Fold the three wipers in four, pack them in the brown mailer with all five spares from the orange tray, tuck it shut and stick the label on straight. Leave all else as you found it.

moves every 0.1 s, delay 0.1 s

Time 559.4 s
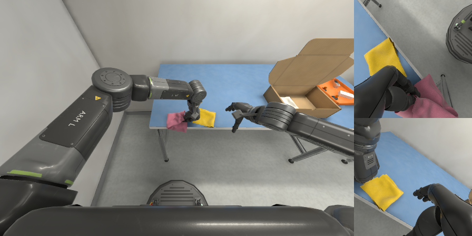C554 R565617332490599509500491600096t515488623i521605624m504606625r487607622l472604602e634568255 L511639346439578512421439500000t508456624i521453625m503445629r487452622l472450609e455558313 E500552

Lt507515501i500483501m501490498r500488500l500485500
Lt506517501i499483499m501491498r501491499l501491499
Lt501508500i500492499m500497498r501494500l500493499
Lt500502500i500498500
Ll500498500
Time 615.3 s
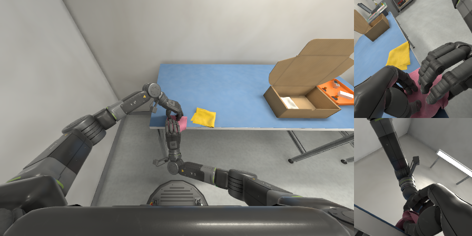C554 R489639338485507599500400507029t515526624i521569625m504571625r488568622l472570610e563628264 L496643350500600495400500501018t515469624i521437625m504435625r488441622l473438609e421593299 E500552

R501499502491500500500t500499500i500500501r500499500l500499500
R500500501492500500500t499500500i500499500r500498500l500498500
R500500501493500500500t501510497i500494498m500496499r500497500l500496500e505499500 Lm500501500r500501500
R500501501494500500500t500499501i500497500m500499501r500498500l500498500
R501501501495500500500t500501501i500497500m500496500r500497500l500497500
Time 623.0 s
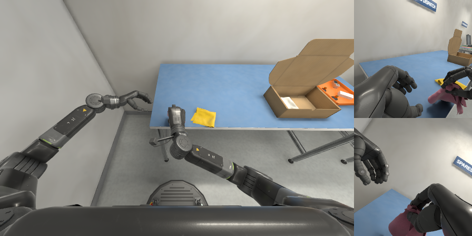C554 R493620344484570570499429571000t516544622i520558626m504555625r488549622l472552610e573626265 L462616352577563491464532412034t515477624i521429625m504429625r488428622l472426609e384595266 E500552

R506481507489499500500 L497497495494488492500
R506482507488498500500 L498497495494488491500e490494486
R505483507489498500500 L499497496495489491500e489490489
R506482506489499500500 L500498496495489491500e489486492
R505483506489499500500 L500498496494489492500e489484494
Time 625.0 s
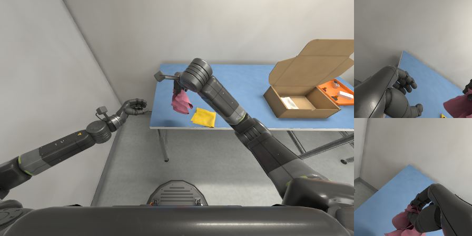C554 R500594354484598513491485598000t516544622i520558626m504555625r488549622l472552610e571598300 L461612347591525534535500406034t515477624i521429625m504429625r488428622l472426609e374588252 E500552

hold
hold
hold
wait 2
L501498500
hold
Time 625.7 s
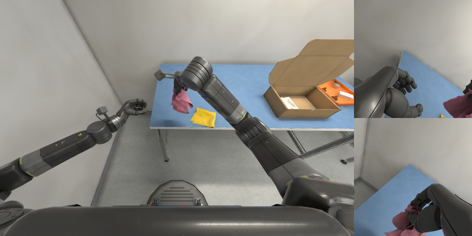C554 R500594354484598513490485598000t516544622i520558626m504555625r488549622l472552610e571597301 L461612347591525534536500407034t515477624i521429625m504429625r488428622l472426609e375589251 E500552

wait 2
Lt500501500
R501499499500498500500 L502499500t500504500i500496500m500496500r500496500l500496500
R501499499500496501500 L504498501
R502499500500494501500 L506498501501501500500e503506502
R502499500500493501500 L507497501e504507501
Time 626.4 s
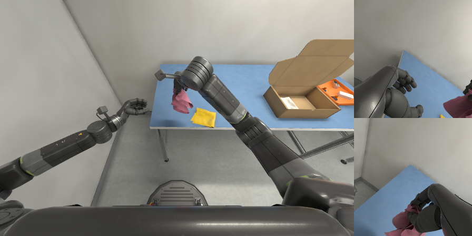C554 R500594354484598513488485598000t516544622i520558626m504555625r488549622l472552610e572597301 L462612347591525534536500407040t515480624i521426625m504426625r488425622l472423609e375589252 E500552

R502499499500492500500 L508498501501502500500e504507502
R501499499500491500500 L509496502501502499500e504505504
R501500499500491500500 L511497502500502499500e505506506
R501499500500491500500 L511496502500502499500
R502499500500490500500 L512495503500502499500
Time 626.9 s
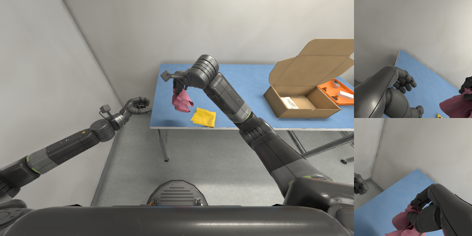C554 R500594354482598510475485596000t516544622i520558626m504555625r488549622l472552610e575597300 L465611348592523532533500406041t515481624i521425625m504425625r488424622l472422609e377592253 E500552

R502499500500489501500i499473487 L513496503501503499500
R501499499500489501500 L514495503501503499500
R501499499500489500500 L514495502501503498500
R501499499500490500500 L513494503500503498500
R502499500500490500500 L514495503500503499500
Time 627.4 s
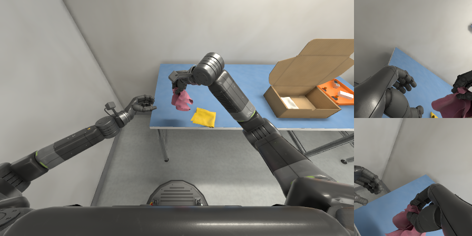C554 R500594354480598506458485590000t517544622i521558626m504555625r488549622l472552610e577596299 L471609350594521528529501404041t515481624i521425625m504425625r488424622l472422609e379593257 E500552

R501499499500490501500 L515494503500504499500
R501498499501490501500 L516494503501504498500
R501499499500490501500 L514494503501503498500
R501499499500491500500 L514494502501503499500
R501499499500492500500 L514494502500503499500
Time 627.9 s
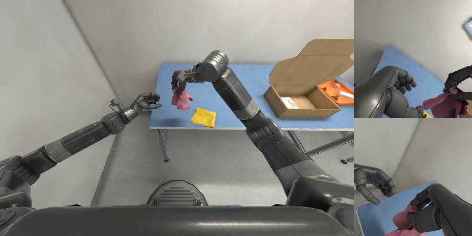C554 R500594354479598503443485581000t517544622i521558626m504554625r488549622l472552610e580595299 L478607352596518523523500403041t515481624i521425625m504425625r488424622l472422609e382594263 E500552

R501499499500493500500 L513494503500503499500
R501499500500493500500m500489495 L512495502500503498500
R501498500500494500500 L510494502501503499500
R501498499 L507497500
Rt504534479l500499500
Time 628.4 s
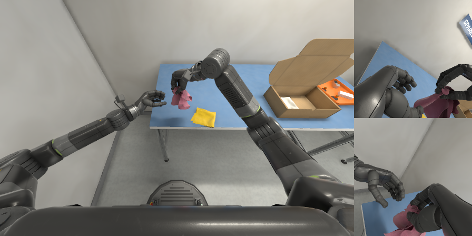C554 R500594354479598500434485573000t517544622i521558626m503553624r488549622l472552610e580594299 L484605353597515517518500402041t515481624i521425625m504425625r488424622l472422609e385594268 E500552

hold
hold
hold
hold
hold
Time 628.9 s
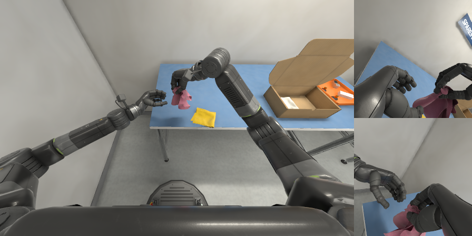C554 R500594354479598500433485573000t517544622i521558626m503553624r488549622l472551610e580594300 L485604353597516517517501401041t515481624i521425625m504425625r488424622l472422609e385594268 E500552

hold
L505499499t500496500i500504500m500504500r500505500l500504500
L510499500500500499500t500494500i500502500m500501500
L514500500t501482497i499508499m500504499
L516500501t500499500i499500500m500501500r500501500
L518500500500501500500t501491498i500506499m500505499
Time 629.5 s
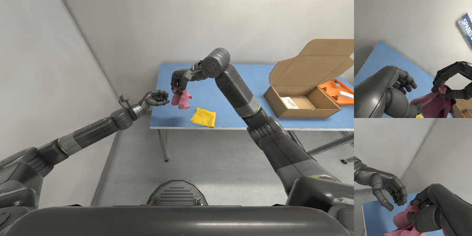C554 R500594354479598500433485573000t517544622i521558626m503553624r488549622l472551610e580594299 L488605353597515517517500401026t515470623i521430625m504428625r488429622l472426609e387596270 E500552

L519500501t500508501i501499500m500501500
L518501501
L517500501i500497501
L515500501
L513499501
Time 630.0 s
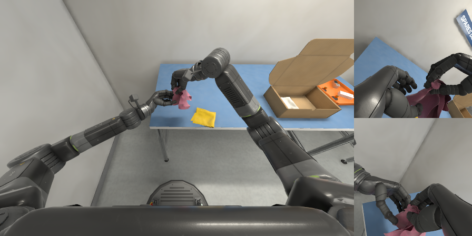C554 R500594354479598500433485573000t517544622i521558626m503553624r488549622l472551610e580594299 L497605354598514516516500401032t515477624i521429625m504430625r488429622l472426609e392599274 E500552

hold
L503498499
hold
hold
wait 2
L500499499
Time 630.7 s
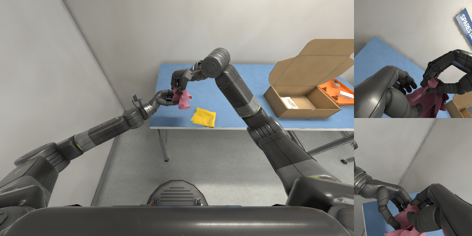C554 R500594354479598500433485573000t517544622i521558626m503553624r488549622l472551610e580594299 L499605355598515516516500401033t515477624i521429625m504430625r488429622l472426609e395600276 E500552

hold
hold
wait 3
Lt500496501i500505500m500504501r500505500l500505500
hold
Lt500495500i500506500m500505500r500505500l500505500
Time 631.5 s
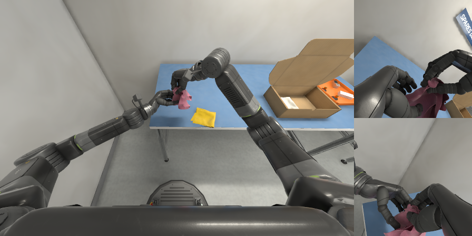C554 R500594354479598500433485573000t517544622i521558626m503553624r488549622l472551610e580594299 L499605355598515516516500401031t515477624i521430626m504430625r488430622l472427609e395600275 E500552

Lt500494500i500506500m500506500r500505500l500505500
Lt500494500i500506500m500506500r500505500l500505500
Li500506500m500505500r500505500l500505500
Lt500495500i500506500m500506500r500505500l500505500
Lt499494500i500506500m500506500r500505500l500505500
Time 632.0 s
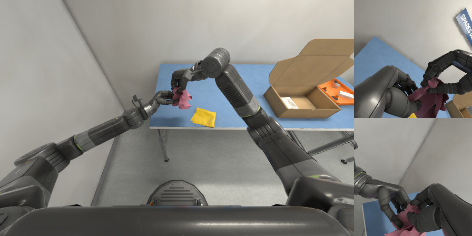C554 R500594354479598500433485573000t517544622i521558626m503553624r488549622l472551610e580594299 L499605355598515516516500401014t516468625i521440626m504439626r488439622l472436609e395600275 E500552

Lt499494500i500506500m500506500r500506500l501505500
Lt500494500i500506500m500506500r500506500l501505500
Lt500494499i500506499m500506499r500506500l500505500
Lt500492499i500507498m500506499r500506500l500505500
Lt500493499i500504499m500502499r500506500l500506500
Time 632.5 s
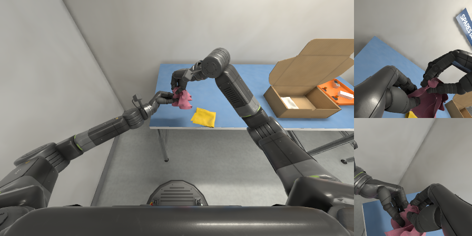C554 R500594354479598500433485573000t517544622i521558626m503553624r488549622l472551610e580594299 L499605355598515516516500401001t515462625i521446627m504447626r488446622l473443609e395600275 E500552

Lt502479493i499512496m501506497l500506500
Lt504464482i497521491m501511494
Lt506454472i496528486m501515492
Rr500499500
Lt506456473
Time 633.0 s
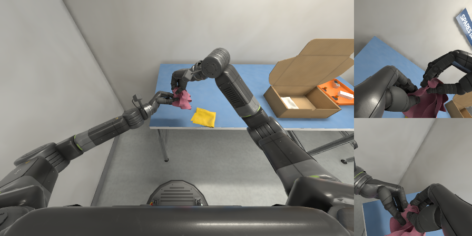C554 R500594354479598500433485573000t517544622i521558626m503553624r488549622l472551610e580594299 L499605355598515516516500401000t516460625i523447626m504449626r488453622l472451609e395600275 E500552

hold
hold
hold
hold
hold
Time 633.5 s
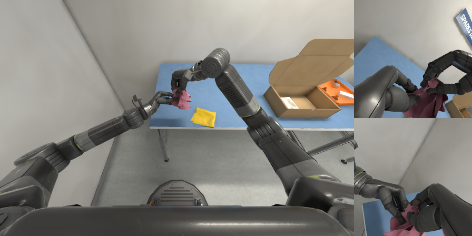C554 R500594354479598500433485573000t517544622i521558626m503553624r488548622l472551610e580594299 L499605355598515516516500401000t517460625i523447627m508449626r488453622l472452609e395600275 E500552

hold
hold
hold
hold
hold
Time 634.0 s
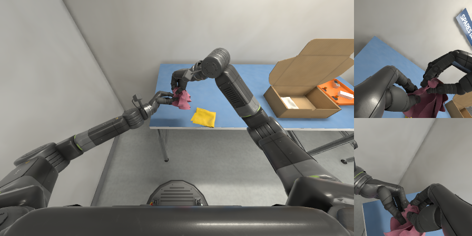C554 R500594354479598500433485573000t517544622i521558626m503553624r488548622l472551610e580594299 L499605355598515516516500401000t517460625i523447627m508449626r488453622l472452609e395600275 E500552

hold
hold
hold
hold
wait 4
R502498499501500503500 L501498499500500503500
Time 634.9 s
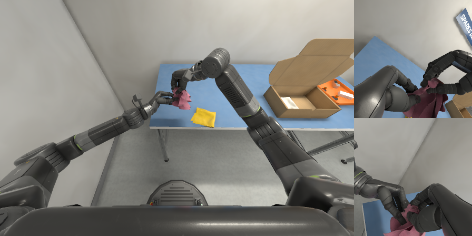C554 R500594354479598500433485573000t517544622i521558626m503553624r488548622l472551610e580594299 L499605355598515516516500401000t517460625i523447627m508449626r488453622l472452609e395600275 E500552

R503498499501500506500 L500497499500500506500
R505498499500500508500 L500496499500500508500
R505498499500500509500 L500496499500500509500
R505497499500500511500 L501495498500500511500
R505497499500500512500 L500494499500500512500
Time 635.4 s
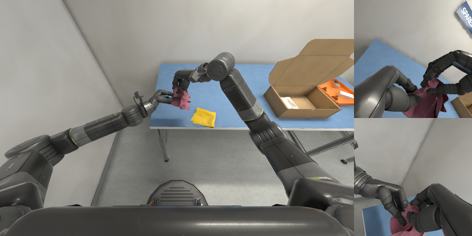C554 R501594354470595500435479573000t517544622i521558626m503553624r488548622l472551610e582597297 L499605355596524516516501401000t517460625i523447627m508449626r488453622l472452609e392593279 E500552

R506497499500500513500 L500493499500500513500
R506498499500500513500 L500494499500500513500
R506498499500500513500 L501494499500500514500
R506499499500500514500i498472487 L501494499500500515500e501469516
R506499499501500515500 L501493499501500515500e503468516
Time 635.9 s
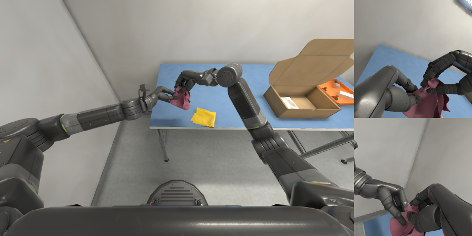C554 R503593354450587500441466573000t517544622i521558626m503553624r488548622l472551610e585604290 L498603355589543517516505401000t517460625i523447627m508449626r488453622l472452609e391580286 E500552

R506500499501500516500 L501493499501501515500e503469514
R505500499500500515500t504535479 L501493498500501515500
R505500499500500515500 L500493499500500516500
R505500499500500516500 L500493499500500516500
R505501499500500516500 L501493499500500516500
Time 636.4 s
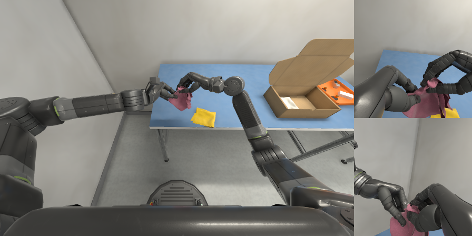C554 R505593354428569501453450573000t517545622i521558627m503553625r488548622l472551610e586612281 L498601355573566517514509401000t517460625i523447627m508449626r488453622l472452609e393566293 E500552

R504501499500500516500 L501493499500500516500
R503501499500500515500 L502493499500500516500
R503501499500500515500 L501494499500500515500
R503501499500500514500 L502494499500500515500e515477511
R503502499501500514500 L501494499500500514500e515478510
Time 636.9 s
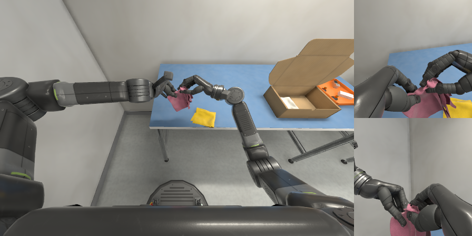C554 R506593354412548501467440573000t517545622i521559627m503553625r488548622l472551610e582619273 L497599355553583516511512401000t517460625i523447627m508449626r488453622l472452609e398555299 E500552

R502502499501500514500 L501494499501500514500e515480509
R501502499500500513500 L501495499500500513500
R501500499500500512500 L501494499500500512500
R501502499500500511500e489506493 L501495499500500511500
R501502499500500510500 L501496498500501510500
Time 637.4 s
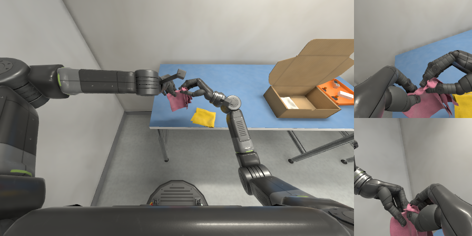C554 R507593354404527501482434573000t517545622i521559627m503553625r488548622l472551610e574625268 L497597355534593516508514401000t517460625i523447627m508449626r488453622l472452609e406546303 E500552

R500501499500500509500e495504496 L501496499500500509500
R500501499500500508500 L501497499500500508500
R500500499
hold
hold
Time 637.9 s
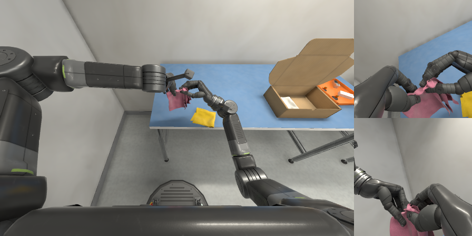C554 R507593354401516501490432573000t517545622i521559627m503553625r488548622l472551610e571626265 L497596354522596516506515401000t517460625i523447627m508449626r488453622l472452609e411542305 E500552

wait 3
R501499499t503529483i498476489m502493496r500503500l500502500e506498501
Rt500509495i499491495m501503499r499511501l499509501e509497501
R502499499t498486501i499507498m501514500r500516500l499518501
Rt497478502i498512499m500514500r500518500l500519500 L500499499500500501500
R502498499t498476503i499513500m500514501r501511499l501512499
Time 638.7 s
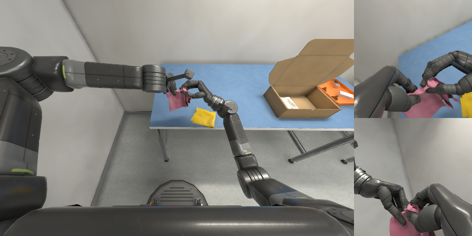C554 R507594354401516501490432573000t517543622i521559625m504558624r487558622l471560611e573626266 L497596355522596516506515401000t517460625i523447627m508449626r488453622l472452609e411542305 E500552

R502499499t499487501i500507500m500506500r500507499l501506499
R502499499t500497500m500502500r500503500
R502499499t500501500i500499500
hold
hold
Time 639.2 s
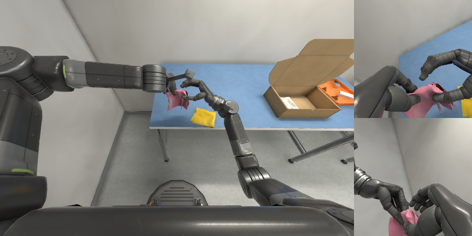C554 R508594354401516501490432573033t515523624i521571625m504571625r487571622l472573610e574626265 L497596355522596516506515401000t517460625i523447627m508449626r488453622l472452609e411542306 E500552

hold
hold
hold
R505498499t500499500i500501500m500501500r500501500l500501500
R512496499
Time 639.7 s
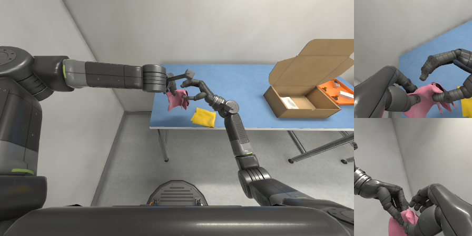C554 R509593354401516501490432573032t515523624i521570625m504571625r487571622l472573610e574626265 L497596355522596516506515401000t517460625i523447627m508449626r488453622l472452609e411541306 E500552

R519495499
R521495498t500497500i500503500m500503500r500503500l500503500
R523496498500500499500i500503500
R524498497500500497500
R525498497501500492500
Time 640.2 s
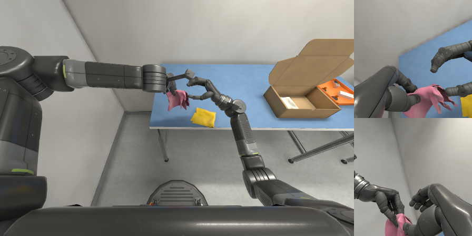C554 R517592354401516501489432573038t515520624i521573625m504574625r487574622l472576610e578625265 L497596355522596516506515401000t517460625i523447627m508449626r488453622l472452609e411542306 E500552

R524498496501501488500
R523498495501501484500
R521499494501502482500
R517499494501501482500
R513499494500501485500
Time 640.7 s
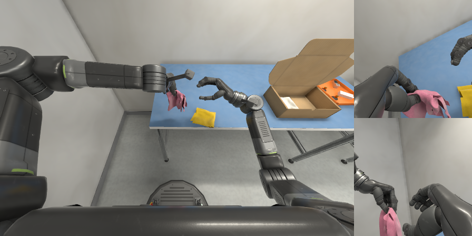C554 R529593353407536503477435572039t515520624i521574625m504574625r487575622l472576610e592619264 L497596355522596516506515401000t517460625i523447627m508449626r488453622l472452609e411542306 E500552

R507500496500501491500
hold
R499499499500500499500
hold
hold
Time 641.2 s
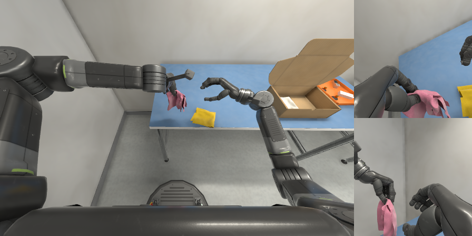C554 R533593352413549504469439572039t515520624i521574625m504574625r487575622l472576610e599615264 L497596355522596516506515401000t517460625i523447627m508449626r488453622l472452609e411542306 E500552

R499501497497502502500t500494500i500506500m500505500r500505500l500506500
R499503495494503504500t500489500i500511500m500511500r500511500l500511500e505501491
R498505494491505506500t500487500i500513500m500513500r500513500l501510500e505502488
R497505494489506507500e504503487
R496506494488507507500l500503499
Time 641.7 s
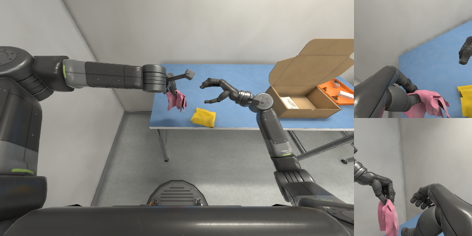C554 R533594350411546504474443578059t515510624i521584625m504584625r487585622l472587610e601616261 L497596355522596516506515401000t517460625i523447627m508449626r488453622l472452609e411542306 E500552

R495506494488507507500
R493507494487507508500
R490507495486507509500
R489507496486507509500
R487507496487507508500
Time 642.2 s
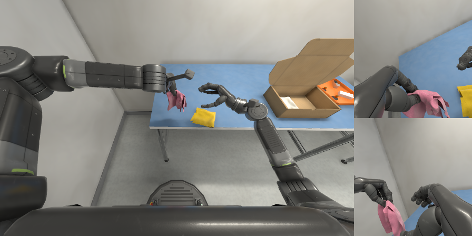C554 R530598348406535506491459591067t515506624i521588625m504588625r487589622l473587610e602618255 L497596355522596516506515401000t517460625i523447627m508449626r488453622l472452609e411541306 E500552

R486508496487507508500
R485508497487507508500
R483507497487507508500
R481507498487507508500
R478507499487507508500
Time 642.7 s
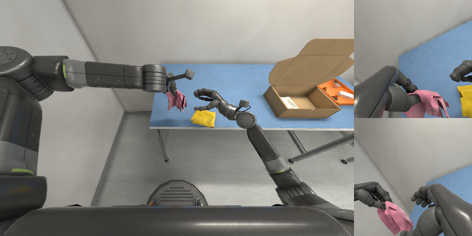C554 R523601347403523511506481598068t515506624i521588625m504588625r487589622l473587610e600620251 L497596355522596516506515401000t517460625i523447627m508449626r488453622l472452609e411542306 E500552

R475507501488507507500
R473505502491505505500
R473503503495503503500
R475501503498501501500
R477500503
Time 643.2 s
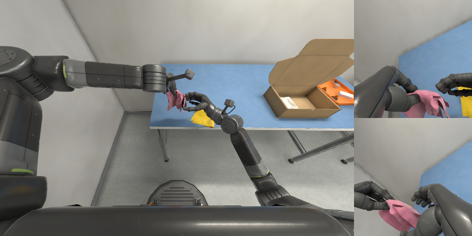C554 R511605348403515517517499599068t515506624i521588625m504588625r487589622l473587610e585628250 L497596355522596516506515401000t517460625i523447627m508449626r488453622l472452609e411541306 E500552

R480500503
R482500503
R483500503
R485499502
R491499501
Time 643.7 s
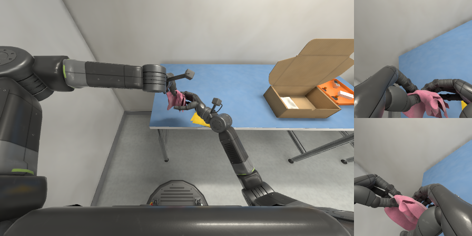C554 R501605350403515517517499599068t515506624i521588625m504588625r487589622l473587610e575630253 L497596355522596516506515401000t517460625i523447627m508449626r488453622l472452609e411541306 E500552

hold
hold
hold
hold
R500499500500501500500t500504500i500497500m500497500r500498500l500501499
R500499501500503500500t500506500m500499500r500494500l500497499e499500499
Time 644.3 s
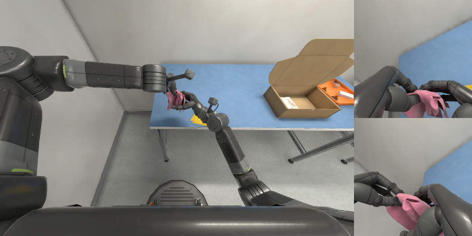C554 R499605351403515517517499599068t515506624i521588625m504588625r487589622l473587610e573630253 L497596355522596516506515401000t517460625i523447627m508449626r488453622l472452609e411541306 E500552

R500499501500503500500t501520499i500489500m500495500r500494500e500500499
R500499500500503500500t500503500i500495500r500497500l499500499e500500499
R500499500500503500500t500502500i500495500m500495500r500495500l499497500e498501499
R499499500500504500500t499500500i500495500m500495500r500495500l500495500e498501499
R499499501500504500500t500503500m500495500r500495500e498501499
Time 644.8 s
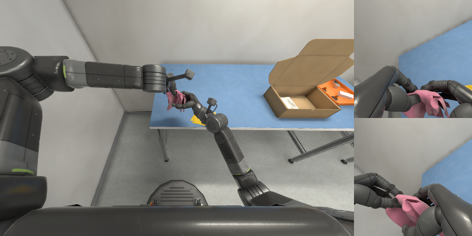C554 R499605352403515521521499598050t515517624i521580625m504583625r487583622l473585609e572631253 L497596355522596516506515401000t517460625i523447627m508449626r488453622l472452609e411542306 E500552

R499499501500503500500t500503500i500495500m500493500r500495500l500496500e497501499
R500498501500503500500t500503500i500495500m500495500r500494500l500495500e497501499
R500499501500503500500t500503500i500495500m500495500r500494500e497501499
R500499500500503500500t500504500i500495500m500495500r500494500l500496500e497501498
R500499500500503500500t500506500i500495500r500494500l500495500e496501498
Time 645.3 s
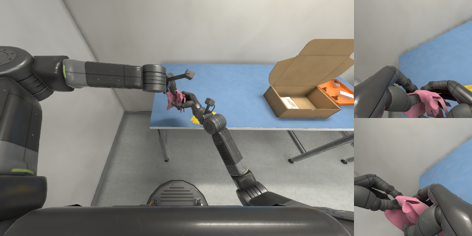C554 R499605353405515527527500596038t515520624i521571625m504574625r487573622l473575609e571631253 L497596355522596516506515401000t517460625i523447627m508449626r488453622l472452609e411541306 E500552

R499498500500504500500t500504500i500495500m500495500r500494500l500495500e496501499
R499498501500504500500t500506500i500495500m500496500r500494500l500495500e496501499
R499499501500503501500i500495500m500496500r500495500l500495500e496501499
R500499501500503501500t500506500i500495500m500493500r500494500l500495500e496501499
R500499501500503500500i500495500m500496500l500495500e496501499
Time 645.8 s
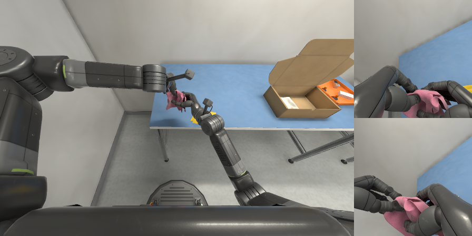C554 R499605354406515532532500595024t515527624i521564625m504568625r487565622l473569609e569631252 L497596355522596516506515401000t517460625i523447627m508449626r488453622l472452609e411541306 E500552

R500498501500503500500t500504500m500495500l500495500e496500499
R500499500500502500500t500504500m500495500e497500499
Rt501509497i500495498m500498499r500496500l500495500e499500500
Rt502524491i500486495m500494497r500495500l500494500
Rt504530486i499482493m501493497r500495499
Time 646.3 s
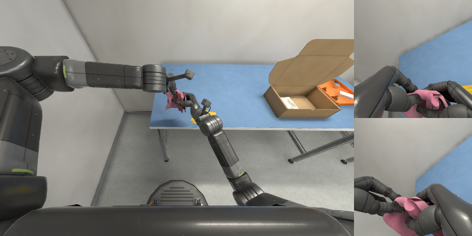C554 R499605354408515536536500593008t515535624i521558625m504559625r487559622l472561609e568632251 L497596355522596516506515401000t517460625i523447627m508449626r488453622l472452609e411542306 E500552

Rt503521490i499486495
Rt502517493i499487495m500496499
Rt502513495i500488496r500499500l500499500
Rt501509497i500490497r500498500l500498500
Rt501505498i500491497m500497499
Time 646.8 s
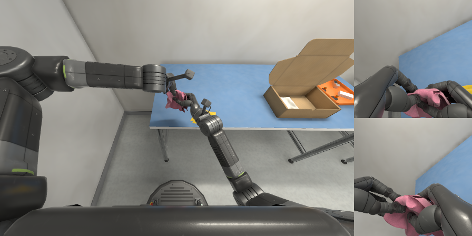C554 R499605354408515536536500593000t516543622i521556626m504558624r487553621l472555609e568632252 L497596355522596516506515401000t517460625i523447627m508449626r488453622l472452609e411542306 E500552

Rt500503499i500493498m500498500r500498500l500498500
Rt500501500i500494498m500499500
R502499499t500499501i500496499e505499501
R505498498t500498501e510498501
R508498498i499497499m500501500e511498501
R508497497t500499500r500499500e510499499
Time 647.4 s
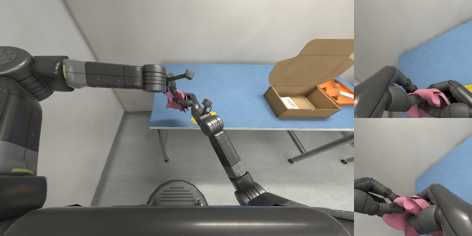C554 R499605354408515536536500593001t516540623i522555625m504557625r487551621l472553609e570631252 L497596355522596516506515401000t517460625i523447627m508449626r488453622l472452609e411542306 E500552

R509497497i500498500e509499499
R509496496t499499501e509498498
R510495496e509498498
R509493496e509498499
R510492496m500499500r500499500l500499500e509498499
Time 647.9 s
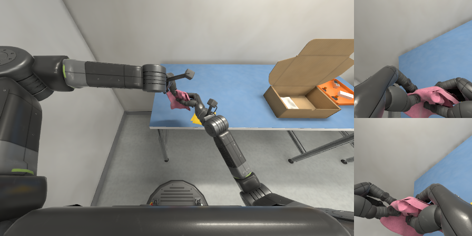C554 R504604353408515536536500593004t515537624i521555626m504558625r487551621l472553609e574631251 L497596355522596516506515401000t517460625i523447627m508449626r488453622l472452609e411541306 E500552

R509491496e509498499
R510492495e510498499
R510493495t500501499l501499500e510498499
R510493495e510498498
R509494496m500499501e509497498
